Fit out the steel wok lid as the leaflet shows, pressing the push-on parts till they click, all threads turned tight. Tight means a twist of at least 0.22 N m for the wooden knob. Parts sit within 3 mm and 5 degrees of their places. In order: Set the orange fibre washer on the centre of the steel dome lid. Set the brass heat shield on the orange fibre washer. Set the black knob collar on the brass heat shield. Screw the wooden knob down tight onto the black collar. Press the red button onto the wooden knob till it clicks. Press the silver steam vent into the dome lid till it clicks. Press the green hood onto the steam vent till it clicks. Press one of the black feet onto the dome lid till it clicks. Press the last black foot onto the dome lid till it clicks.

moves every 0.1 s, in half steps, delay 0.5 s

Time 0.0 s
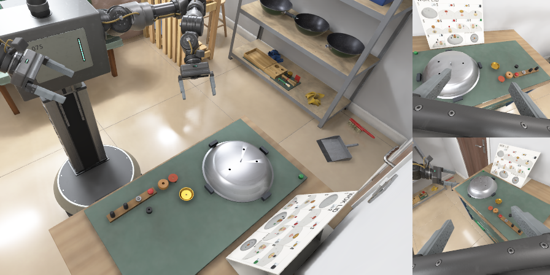C551 R414650410583556506510496401110e320621359 L514694457523552418403507478110e506660576

hold
B500500503
B500500509
B500500519
B500500529
L502500504 B500500538
B500500546
B500500554
R502500501 L499500502 B500500563
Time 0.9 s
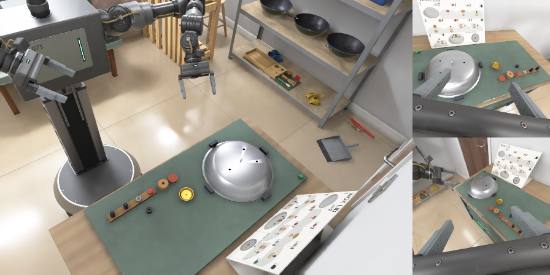C551 R416650410583556507512496401110e321621358 L515694459524552418403507476110e505660577

B500500568
B500500574
L500500503 B500500577
R499498502 B500500582
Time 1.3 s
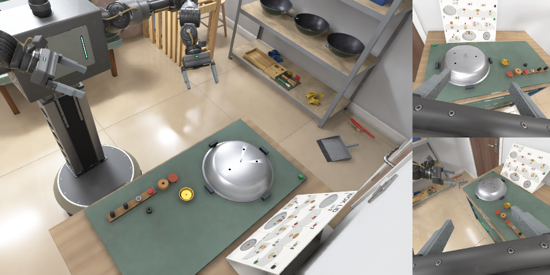C551 R426650417581556517523496403110e336621355 L518694477533552422407507465110e496660592

B500500585
B500500586
B500500584
B500500584
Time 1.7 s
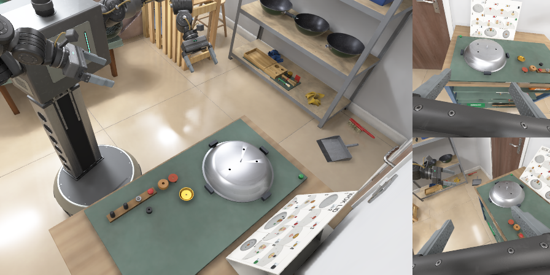C551 R441650431576556533542496409110e364621352 L519694509548552430415507447110e475659615

B500500583
B500500578
B500500572
B500500567
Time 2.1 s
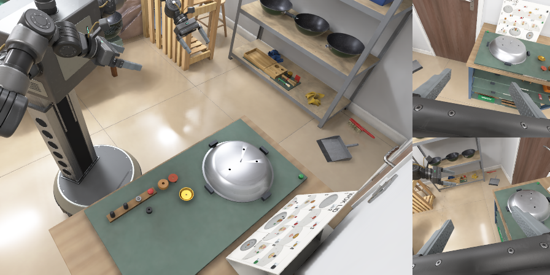C551 R455650452566556550563496422110e399620356 L512694546564552444431507428110e444659639

B500500561
B500500555
L500500497 B500500547
B500500539
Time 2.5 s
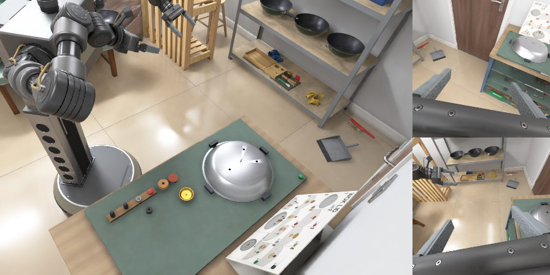C551 R463650475553556564579496439110e432620369 L497694580575552460449507414110e408659654

R500500497 B500500529
L502498497 B500500519
B500500509
L502500497 B505500502
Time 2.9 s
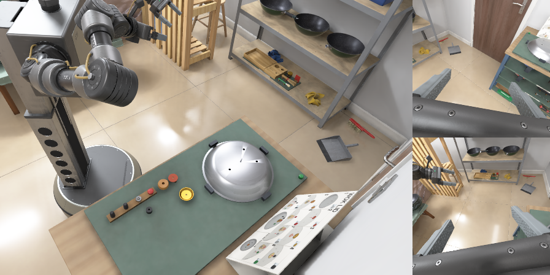C551 R466650492541556572588496454110e454620383 L481694602581552474465507407110e379659659

L501500498 B516500500
B530500499
R512504501 B543500500
B554500500
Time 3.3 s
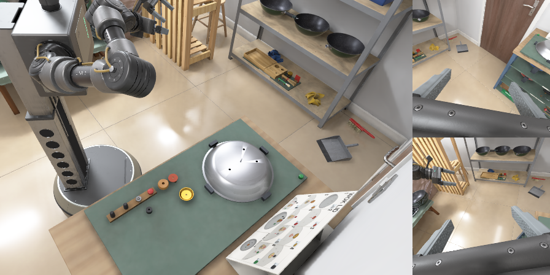C551 R466650500535556575592495461110e464621392 L473694610583552480472507404110e365659660

B561500500
B563500499
B562500500
B555500500
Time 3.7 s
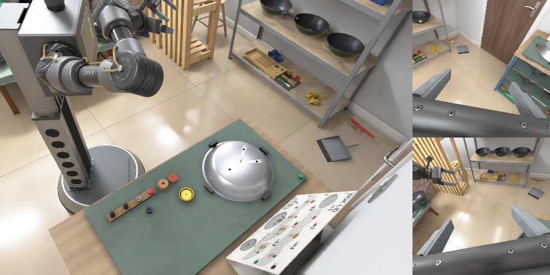C551 R473649501535555575592495461110e471620393 L480693611583552480472507404110e371660661

B547500500
B534500500
B519500500
B507500498
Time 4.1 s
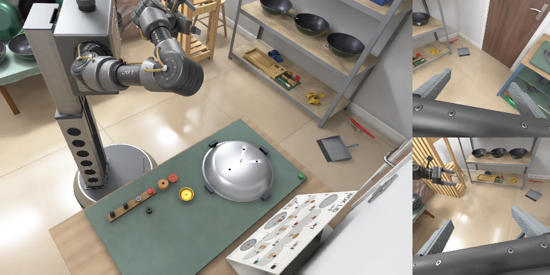C551 R499650505535556575592496461110e495621397 L507694615583552480472507404110e395660665

B501500494
B499500486
B500500477
R507502498 L507502498 B500500468
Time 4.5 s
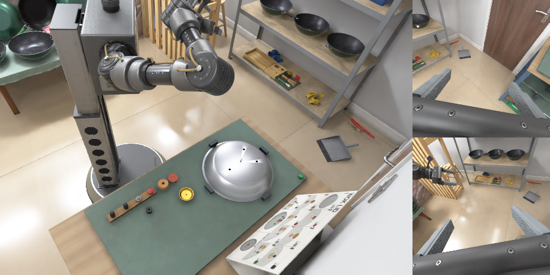C551 R518650508535556575592496461110e514621400 L525695618583553480472507404110e414660668

B500500461
B500500454
L497498498 B500500448
R497500498 B499500441
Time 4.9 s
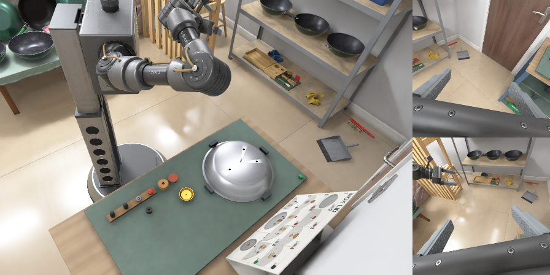C551 R516649505537556574591495458110e514621398 L526694615582552478470507405110e419660668

L501500498 B499500435
B500500429
B501500425
Re493492499 L500500497 B500500422
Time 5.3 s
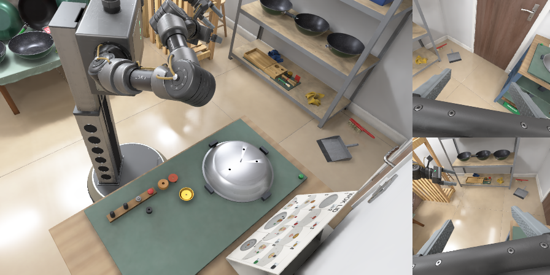C551 R517650493545556570585496448110e502621388 L540694601579552468459507409110e437660667

B500500419
B500500416
R497498500 B500500413
L500500497 B500500413
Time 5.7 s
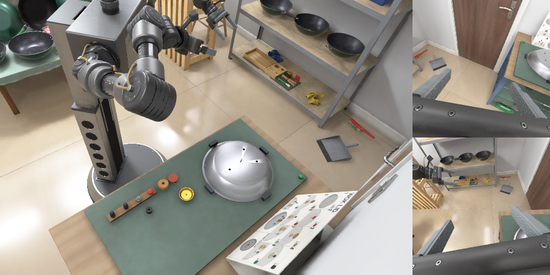C551 R512650474558556559573496432110e478621374 L555694575571552453442507419110e466661660

B500500413
B500500413
B500500414
L499498502 B500500418
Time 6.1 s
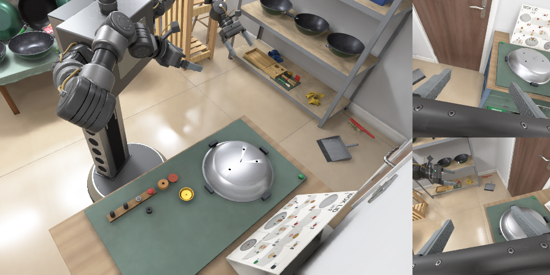C551 R501650452571556544555495417110e445620363 L567694540558552438424507435110e501661644

B500500420
B500500424
B500500430
B500500434
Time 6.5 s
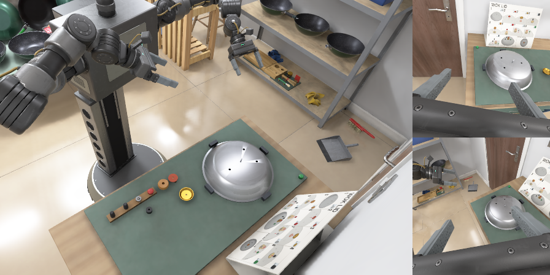C551 R485650432579556525533496406110e408620360 L571694500541552425411507456110e532661618

B500500441
L500500503 B500500447
B500500453
R502500501 B500500460
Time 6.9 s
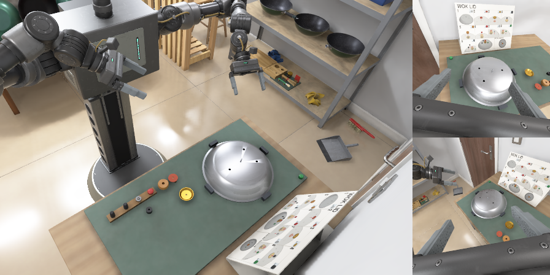C551 R466650418583556507511496401110e375620365 L565694465523552418403507477110e555661588

Re507504498 B500500468
R502500501 L502500501 B500500477
B500500485
R502500501 L502500504 B500500493
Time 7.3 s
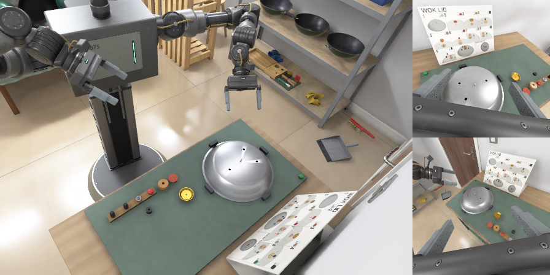C551 R450650410583556493494496400110e350620375 L556694441509552415400507494110e567661562

R502500501
hold
hold
hold
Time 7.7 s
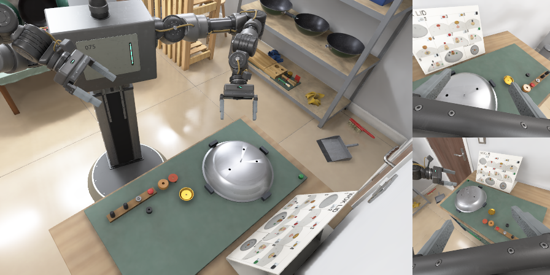C551 R442650408582556486486496401110e338621381 L550694429502552415400507502110e571661547

L495508496500500503500
L489518491502498507494
L478536483503498512500
L467552471506496518492
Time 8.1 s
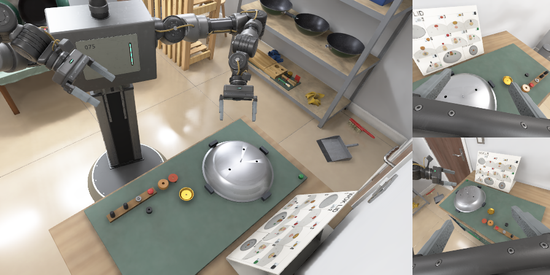C551 R442650408582556485485496401110e337620382 L550694428501552415400507503110e572660546

L450570464508498522500
L438574456510500523494
L425574457512502520500
L418568459513502515494
L412566460514504511500
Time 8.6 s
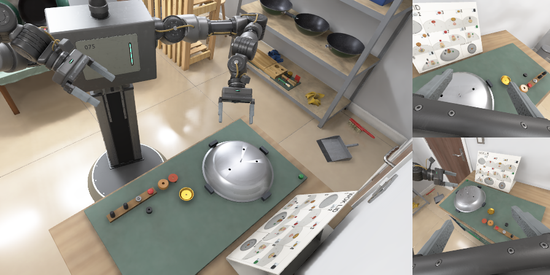C551 R442650408582556485485495401110e337620382 L548698427500553415400502502104e573664543

L410562463515508509494
L406560465516510505500
L405556469516510499492
L401556474516512492500e462532382
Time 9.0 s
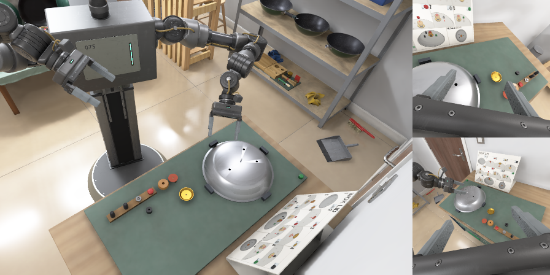C551 R442650408582556485485495401110e337620382 L536712418491558419401487501092e573682527

L403556478515514487492e461508381
L415554482514516478500e464484381
L430552486511516473500e462472387
L458552492507512475500e472482425
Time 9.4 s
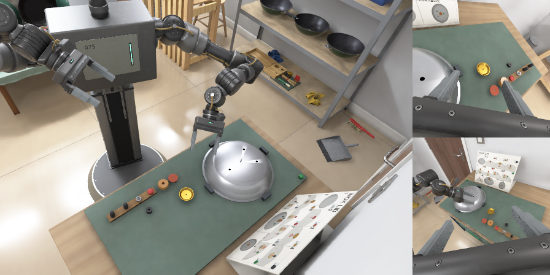C551 R442650408582556485485495401110e337620382 L518725410483566426402480504080e569696506

L480554497505508484500e485500468
L494546501e493514499
L499530502500502497497e497518510
L502514501498500499500
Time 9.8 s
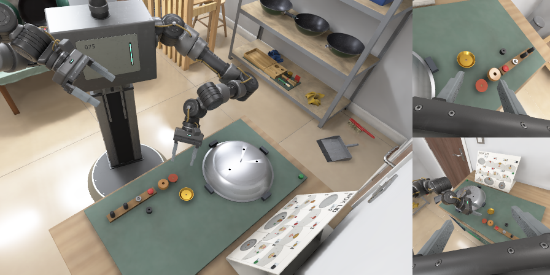C551 R442650408582556485485496401110e337620382 L498737405483574435401488512064e561699481

L500506500
hold
hold
hold
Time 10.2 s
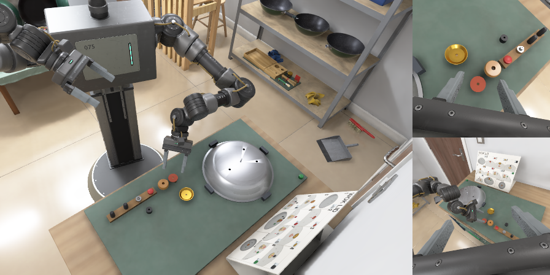C551 R442650408582556485485496401110e337620382 L492748404489579439402500518064e557698472

hold
hold
hold
hold
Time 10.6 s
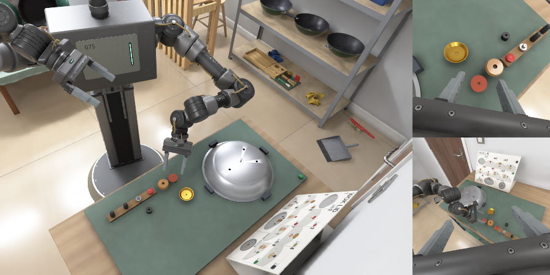C551 R442650408582556485485496401110e337620382 L492750404489578439402501518061e556700473

hold
hold
L497500500
hold
hold
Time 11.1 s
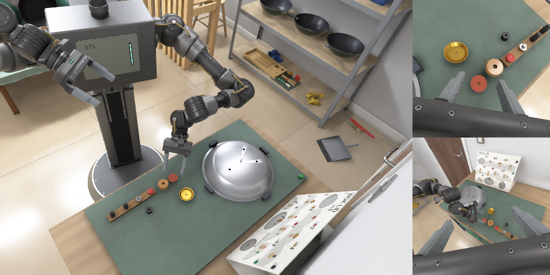C551 R442650408582556485485496401110e337620382 L492750404489578439402500518061e556700473

hold
L501506498
L501514496500500500496
L499526494
L499536492500500500495
L499538492
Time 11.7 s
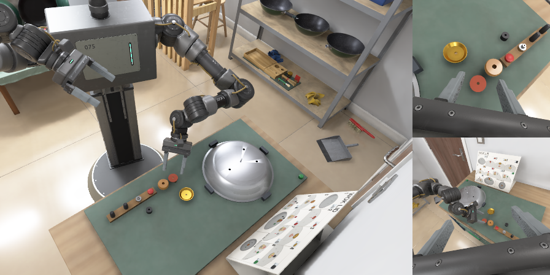C551 R442650408582556485485496401110e337620382 L492750404489578439402500518061e556700473

L499534494499500502500
L500526500
L502518501
hold
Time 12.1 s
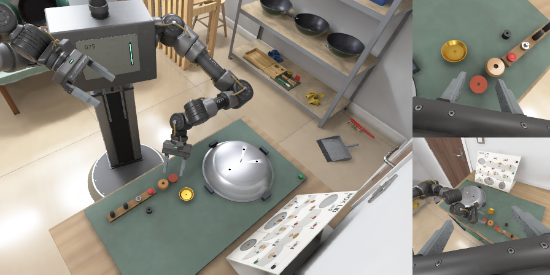C551 R442650408582556485485496401110e337620382 L492754403489578439402500518053e556702474

hold
hold
L499500502500500500494
hold
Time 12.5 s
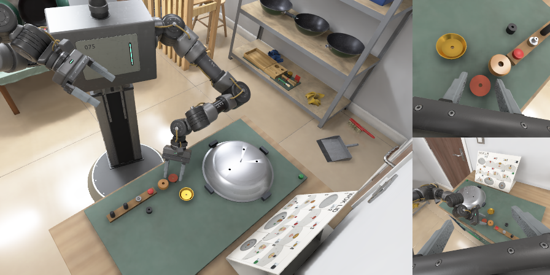C551 R442650408582556485485496401110e337620382 L492760402489578439402500518053e554708479

L500500500500500500494
hold
L498500499500500500494
hold
L500500500500500500494
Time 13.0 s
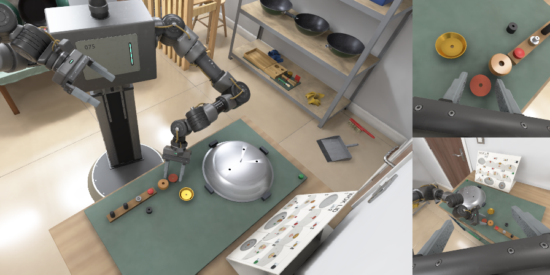C551 R442650408582556485485496401110e337620382 L492761402489578439402500518049e554709479

hold
hold
hold
L502492501
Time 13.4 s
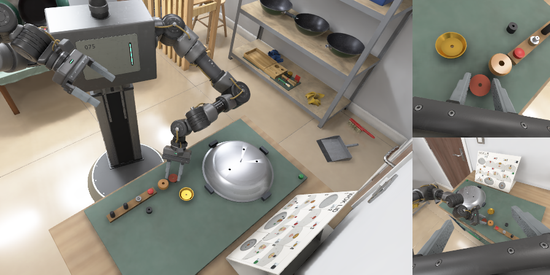C551 R442650408582556485485496401110e337620382 L492761402489578439402500518039e554709479

L508480499500498500500
L529468495500488500500
L554462496500480500500
L580458501500470500500
L597458512501464498500
L607458522501462498500
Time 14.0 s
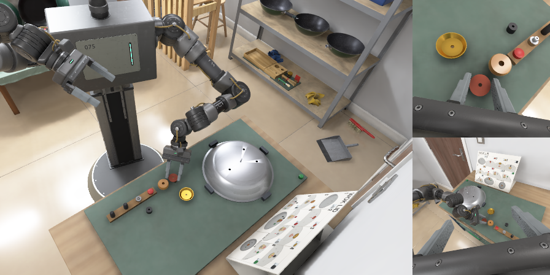C551 R442650408582556485485496401110e337620382 L492760402489578439402500518039e554709479

L608460528500462500500e539436525
L608462531500462500500e543414526
L607464532503462500500e541404522
L608462534503462500500e535408527
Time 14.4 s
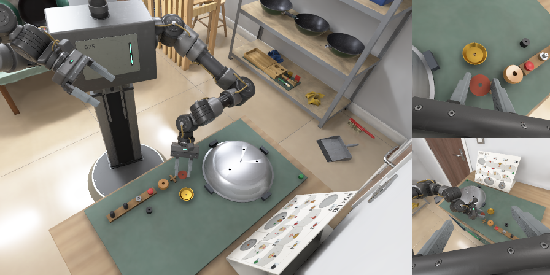C551 R442650408582556485485496401110e337620382 L504752402498578437400500502039e558702479

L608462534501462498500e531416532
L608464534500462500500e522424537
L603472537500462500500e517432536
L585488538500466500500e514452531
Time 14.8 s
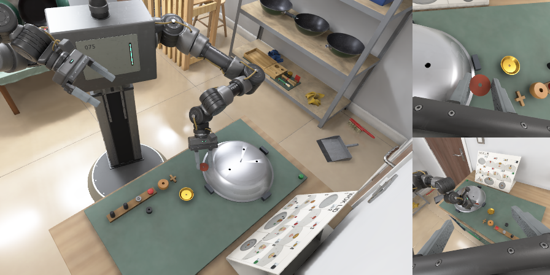C551 R442650408582556485485496401110e337620382 L526744408515578439403499476039e566689484

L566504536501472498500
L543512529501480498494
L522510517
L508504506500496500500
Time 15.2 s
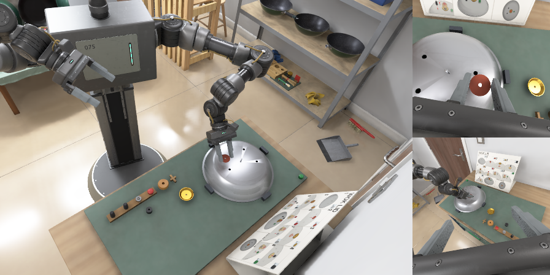C551 R442650408582556485485496401110e337620382 L548736415530578446413499451039e572671491

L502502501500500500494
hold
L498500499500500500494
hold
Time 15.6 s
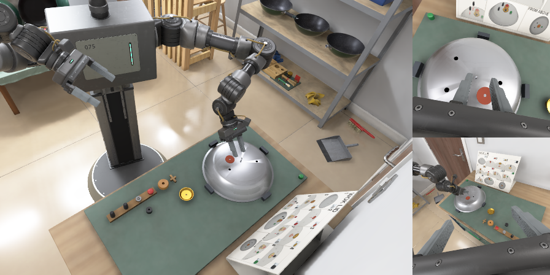C551 R442650408582556485485496401110e337620382 L560737422540578452423500436030e574665497

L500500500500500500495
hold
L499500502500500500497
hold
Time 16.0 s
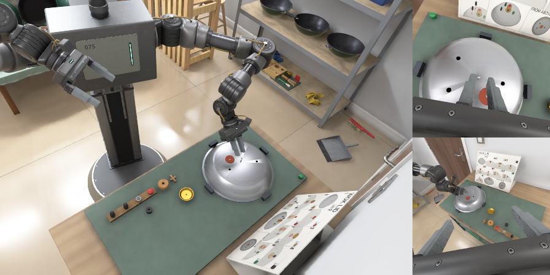C551 R442650408582556485485496401110e337620382 L561737422540578452423500436016e575666498

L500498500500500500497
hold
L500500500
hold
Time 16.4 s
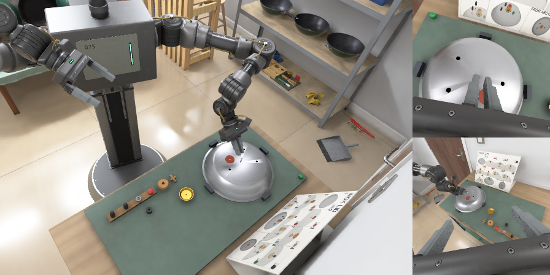C551 R442650408582556485485496401110e337620382 L561737422540578452423500436005e575666498

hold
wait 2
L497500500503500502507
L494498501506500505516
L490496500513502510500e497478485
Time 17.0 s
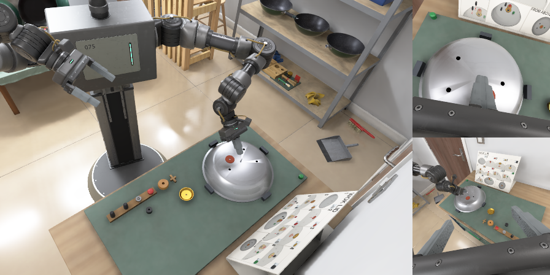C551 R442650408582556485485496401110e337620382 L561737422540578452423500436000e574666497

L486498499519502515525e494464475
L481500498525502520500e494458465
L478502498528502522516e490462464
L478504498530504523500e486458459
L480512502532504525508e485466458
L485518503532504525500e485476461
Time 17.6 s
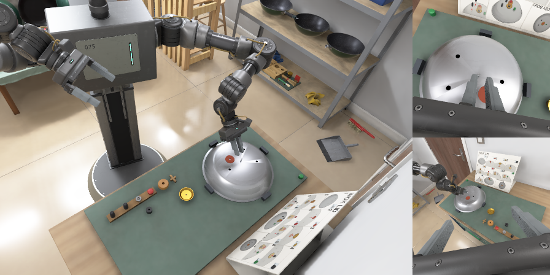C551 R442650408582556485485496401110e337620382 L559737422537582455423500436016e574664496

L486520505530502523506e484482459
L489518504527502521500e484486462
L490512503522502517500e486498466
L492508504516502512500e490500477
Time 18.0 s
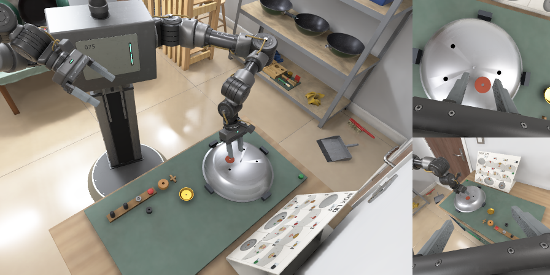C551 R442650408582556485485496401110e337620382 L555738422523593471422500438046e572656489

L495506504509500507500e492496484
L499504502505500504500
L500500500502500501503
hold
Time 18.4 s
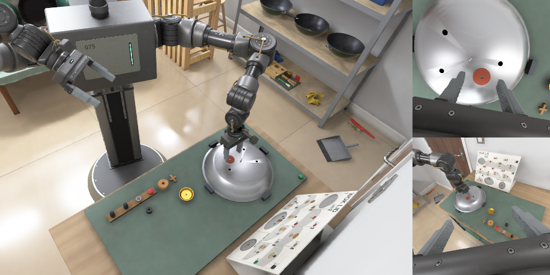C551 R442650408582556485485496401110e337620382 L553741422506599492421500439060e569651481

hold
hold
hold
hold
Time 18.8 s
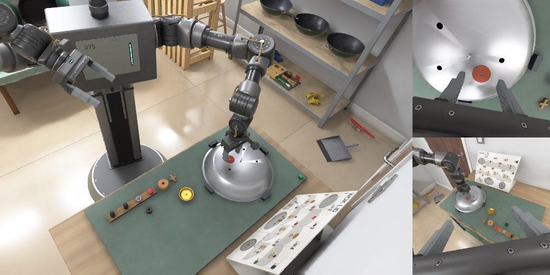C551 R442650408582556485485496401110e337620382 L551743423500600500420500440060e568651477

hold
L502500501
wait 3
L500506500500500500496
L498514499
L498524499500500500494
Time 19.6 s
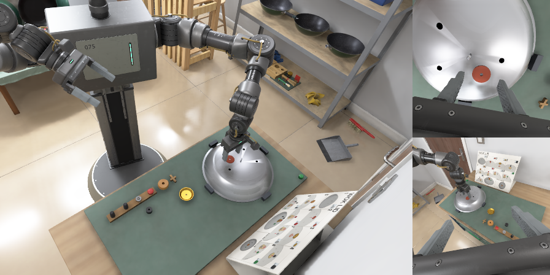C551 R442650408582556485485496401110e337620382 L552743423500600500420500440063e568651477

L500528500500500500494
L500524500
L500518500
hold
L500502500
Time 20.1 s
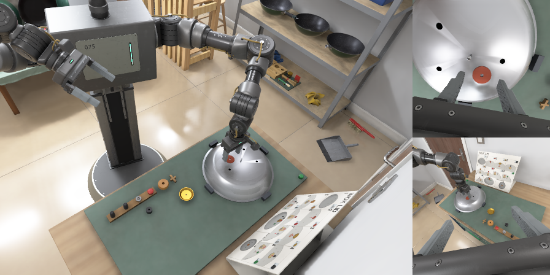C551 R442650408582556485485496401110e337620382 L552744423500600500420500440059e568652477

L500500500500500500494
hold
L500500500500500500494
hold
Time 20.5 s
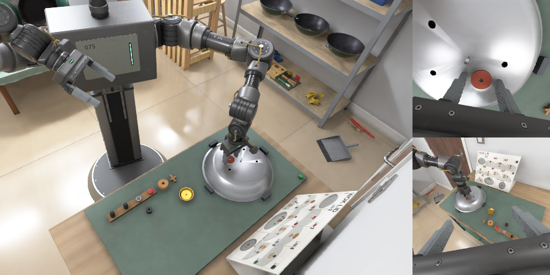C551 R442650408582556485485496401110e337620382 L552749423500600500420500440053e567655476

L500500500500500500494
hold
hold
hold
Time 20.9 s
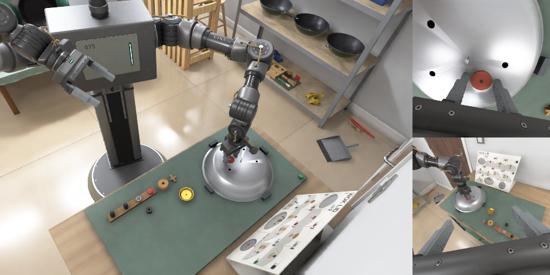C551 R442650408582556485485496401110e337620382 L552749423500600500420500440047e567655476

L500492500500500500494
L500480500
L507460501500498500500
L513448503500494500500
L526452505500492500500e503468515
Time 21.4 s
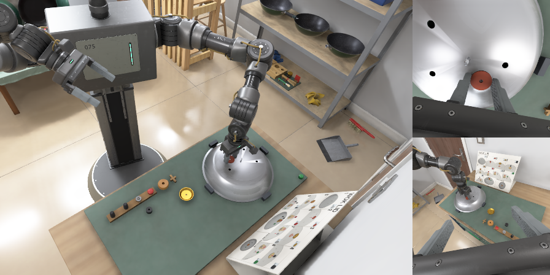C551 R442650408582556485485496401110e337620382 L552749423500600500420500440039e567655476

L536466505500494500500e502466514
L534486506500496500500e499476507
L525500504500496500500e499490502
hold
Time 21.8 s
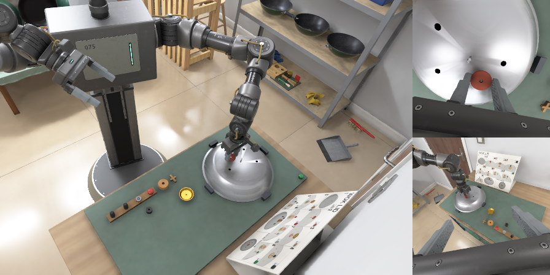C551 R442650408582556485485496401110e337620382 L553744423500600500421500439039e568653477

L504502501
hold
hold
L504500495
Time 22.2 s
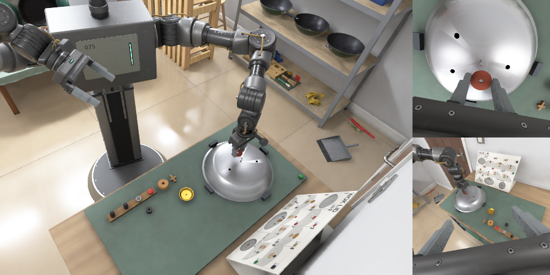C551 R442650408582556485485496401110e337620382 L559738424500600500423500436038e568647480

L509502489
L512504484
L514504483
L511506486
